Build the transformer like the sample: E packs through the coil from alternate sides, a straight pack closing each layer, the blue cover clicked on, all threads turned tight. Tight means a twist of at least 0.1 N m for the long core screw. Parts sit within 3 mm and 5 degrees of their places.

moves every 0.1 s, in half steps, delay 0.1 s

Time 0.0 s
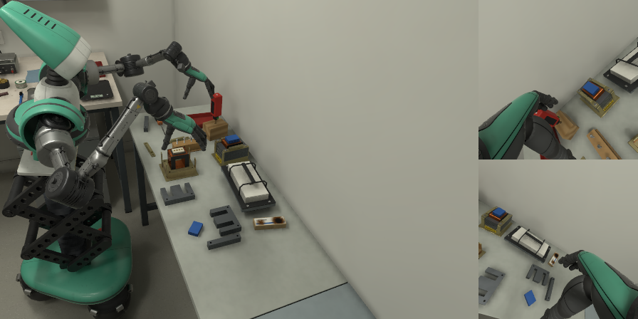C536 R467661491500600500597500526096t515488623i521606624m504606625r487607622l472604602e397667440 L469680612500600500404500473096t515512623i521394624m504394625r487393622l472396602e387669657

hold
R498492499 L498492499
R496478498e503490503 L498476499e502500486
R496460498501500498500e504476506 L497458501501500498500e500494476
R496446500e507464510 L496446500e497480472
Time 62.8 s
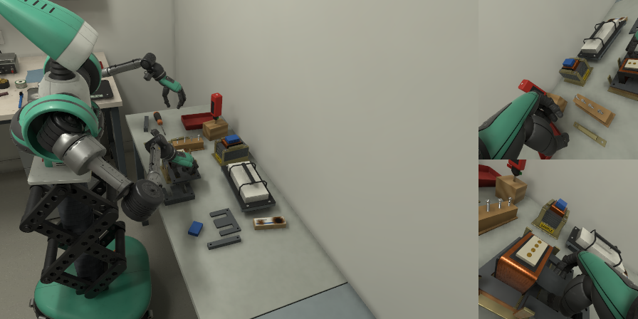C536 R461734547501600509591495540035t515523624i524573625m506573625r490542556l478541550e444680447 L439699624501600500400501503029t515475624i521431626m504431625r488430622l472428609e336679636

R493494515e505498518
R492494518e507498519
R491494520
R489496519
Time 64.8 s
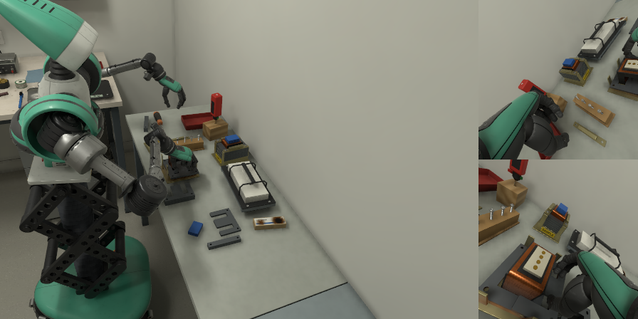C536 R461730547501600506594497535040t515520624i523575625m506575625r490541557l478541551e445679449 L439699624501600500400501503029t515475624i521431626m504431625r488430622l472428609e336679636

R522518457489516499500r500499504l501498504
R509522484493510501500r500500503l500499504
R495522511r500500502l500500504
R487512529r500500502
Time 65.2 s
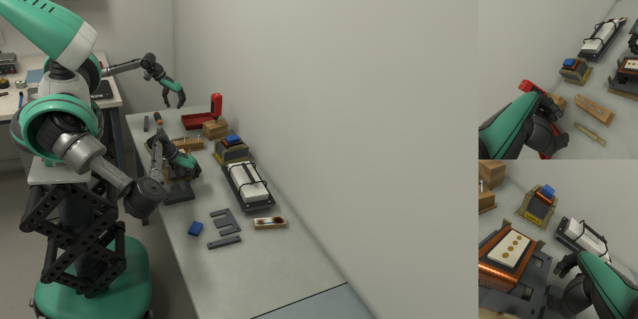C536 R464735541501600500597499526040t515519624i523575625m506575625r490540563l478539558e445680449 L439699624501600500400501503029t515475624i521431626m504431625r488430622l472428609e336679636

R484504535r500500502
R481500537r500500502
R482500534t502499500r500500502
R489500524
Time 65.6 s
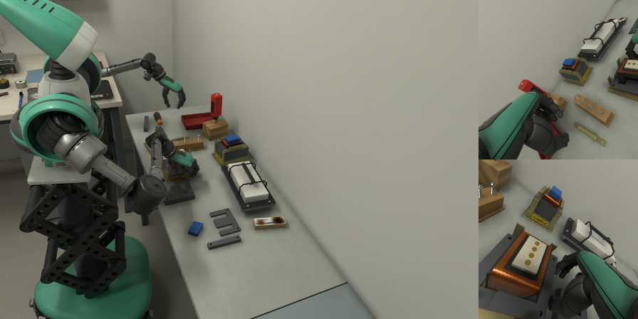C536 R461735548501600500597499526040t514519624i523574625m506575625r490540565l478539559e445683456 L439699624501600500400501503029t515475624i521431626m504431625r488430622l472428609e336679636

Ri501500500
Rt502499501
hold
hold
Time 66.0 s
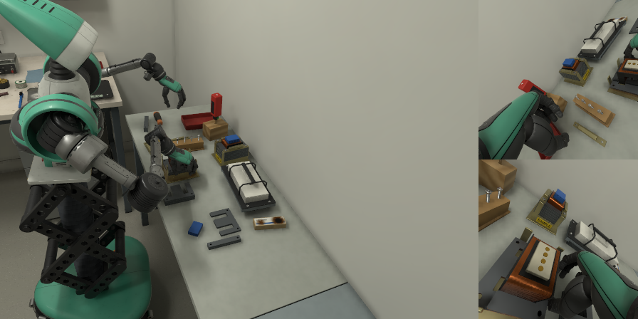C536 R460735549501600500597499526041t515518625i524574625m506575625r490540566l478539559e445683458 L439699624501600500400501503029t515475624i521431626m504431625r488430622l472428609e336679636

Li500499500
Lt515494500i501487501m500495501r500499500
Rt501501500 Lt539476493i502464496m500479505r499488502l499496500
Lt549457478i504444485m500450499r497460499l496487499
Lt535443462i504447476m500435485r496445490l491468491
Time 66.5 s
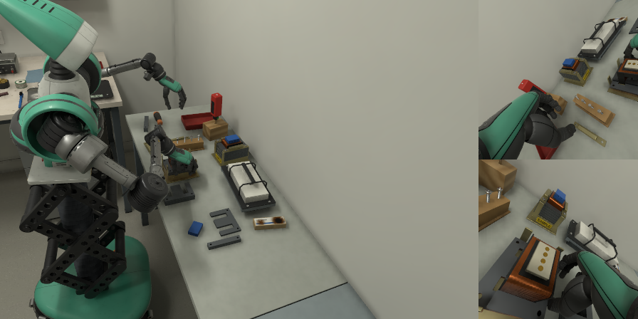C536 R460735549501600500597499526041t515519625i524574625m506575625r490540566l478539559e445683457 L439699624501600500400501503041t563445612i524383618m504393629r486402624l470418609e336679636

Lt502442456i503466478m500443475r496442474l490459481
Rt501500499 Lt487462471i502483485
Lt489486491i501496496m500490491r500490492
Lt497501503i497507507m500502501r500499499l499493493
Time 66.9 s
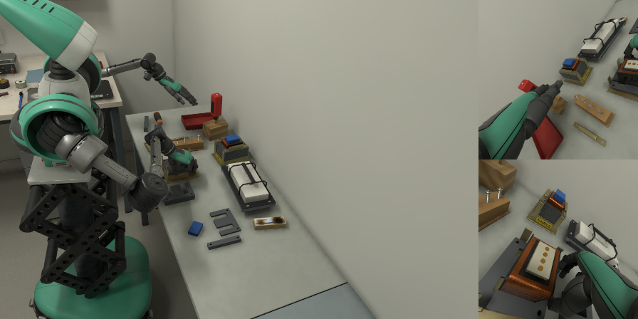C536 R460735549501600500597499526041t515519624i524574625m506575625r490540566l478539559e445683457 L439699624501600500400501503029t560398575i526359600m504350606r483358601l461382591e336679636

Lt497515510i491538525m499545520r501525516l500504503
Lt488528512i491570526m500590503r504574513l505540515
Lt476539506i496580513m502594465r507595477l514574498
Lt470541495i499552501m503554451r506569449l515568469
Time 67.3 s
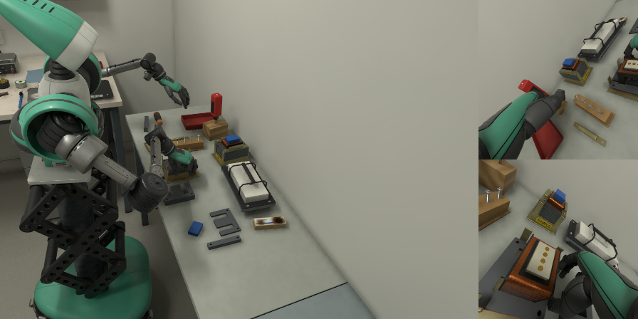C536 R460735549501600500597499526041t515519624i524574625m506575625r490540566l478539559e445683457 L439699624501600500400501503000t545425589i517427629m504441609r487435613l473424603e336679636

Rt501500501 Lt478529493i500524496m502516467r503525454l503537459
Lt487516496i500506499l505508473
Lt494505497m500501496l503500491
L499502497r500500498l502500496
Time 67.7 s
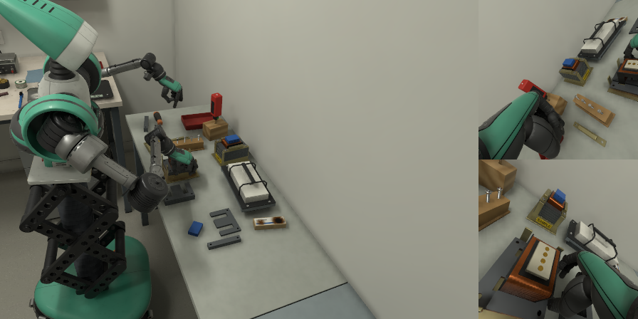C536 R460735549501600500597499526041t515519625i524574625m506575625r490540566l478539559e445683457 L439699624501600500400501503000t523454582i517449625m506457576r490460567l477461562e336679636

L500510485495504496500t498502499i500503499
L502520468490508493500
L502534448484514491500
L502544433480518486500
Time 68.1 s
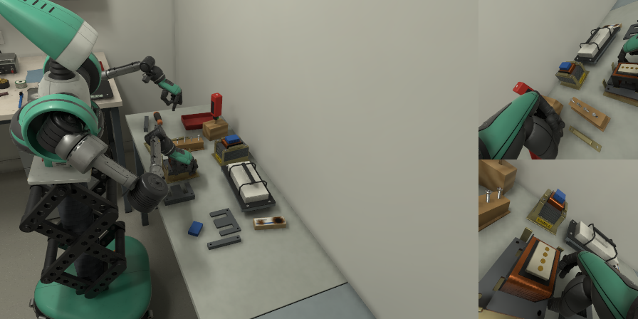C536 R460735549501600500597499526041t515519625i524574625m506575625r490540566l478539559e445683457 L440704617505600493400505508000t521456581i517453624m506456575r490460566l478461559e334683632

L502548428477520483500
Rt500500499 L501548426477520483500
L503548427476518485500
L503550427476518485500
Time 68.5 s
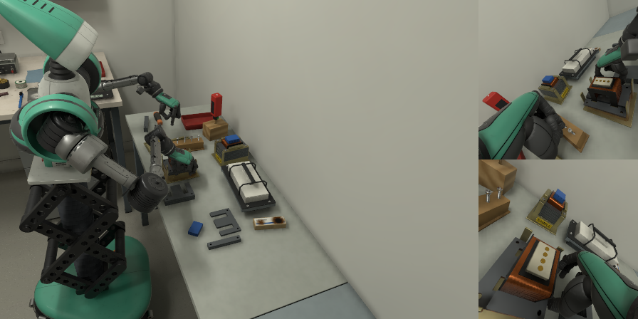C536 R460735549501600500597499526040t515519624i524574625m506575625r490540566l478539559e445683457 L441715598515595473405521521000t521456581i517453624m506456575r490460566l478461559e329691623

L504550429476518485500
L505550436480518486500
L507552451485514489500
Rt500499501 L511552466490508493500
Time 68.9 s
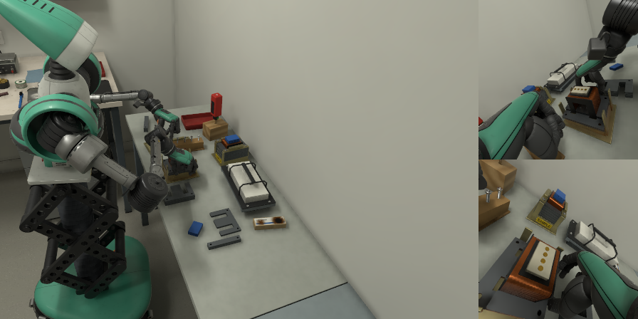C536 R460735549501600500597499526041t515519624i524574625m506575625r490540566l478539559e445683457 L442725586519589460410532528000t521456581i517453624m506456575r490460566l478461559e328697616

L514550480
L514546489
L512536492
L509524495
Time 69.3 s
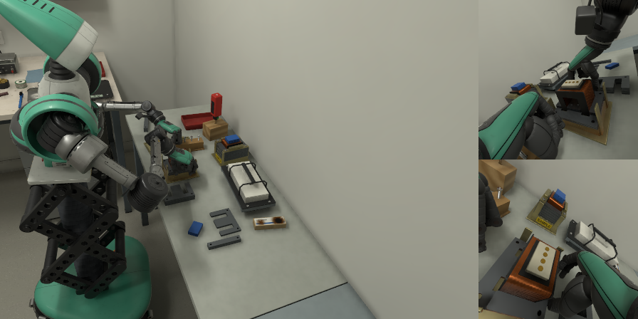C536 R460735549501600500597499526041t515518625i524574625m506575625r490540566l478539559e445683457 L445735583519588457410534529000t521456581i517453624m506456575r490460566l478461559e331700613

L503514497
hold
Rt501501500
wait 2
L499502497
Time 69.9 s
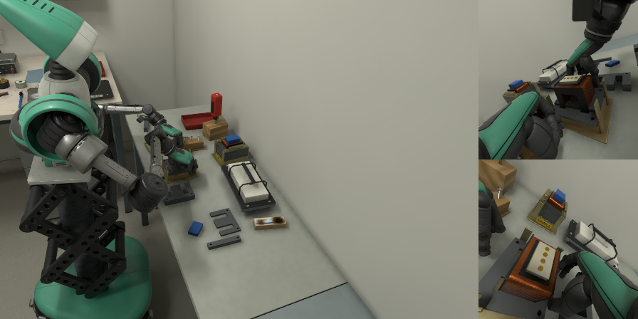C536 R460735549501600500597499526041t515519625i524574625m506575625r490540566l478539559e445683457 L445736582519588458410534529000t521456581i517453624m506456575r490460566l478461559e331701613

Rt500500499 L497504492
L499504488
L499502488
L501502489
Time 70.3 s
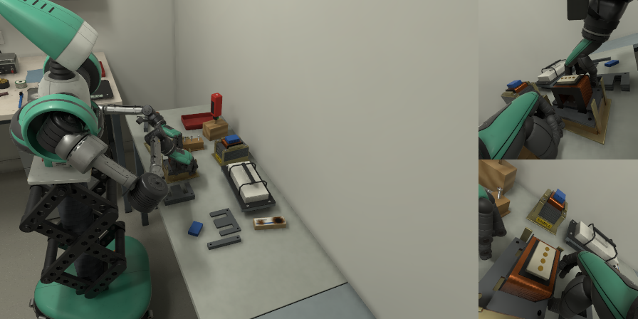C536 R460735549501600500597499526041t515519624i524574625m506575625r490540566l478539559e445683457 L445737580519588457410534529000t521456581i517453624m506456575r490460566l478461559e331701612

L501504489
L502502490
Rt500500501 L502500490
L504498491
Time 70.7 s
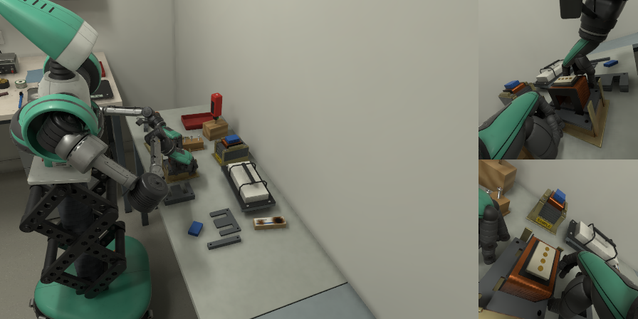C536 R460735549501600500597499526041t515519624i524574625m506575625r490540566l478539559e445683457 L445738578519588458410534529000t521456581i517454624m506456575r490460566l478461559e332702611

L504498491
L505500489
L505500489i500497501
hold
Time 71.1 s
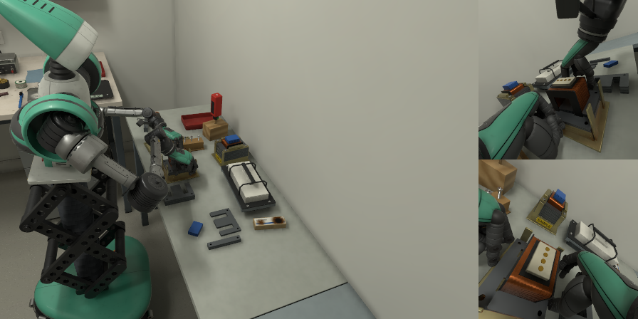C536 R460735550501600500597499526041t514519625i524574625m506575625r490540566l478539559e445683457 L446738577519588458410534529000t521456581i518455624m506456575r490460566l478461559e333703611

Ri499500500 L501498494
Rt501500499 Li499496501
hold
hold
Rt502500500 Li499493502
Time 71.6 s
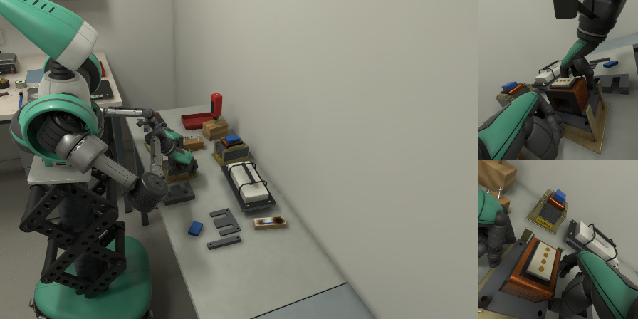C536 R460735549501600500597499526041t514519624i523574625m506575625r490540566l478539559e445683457 L446738576519589458410533529000t521457581i518456623m506456575r490460566l478461559e333703611

Li498492503
Li498491503
Rt501504500i500496500m500495500 L494490504i499493502
L486478516i499493502
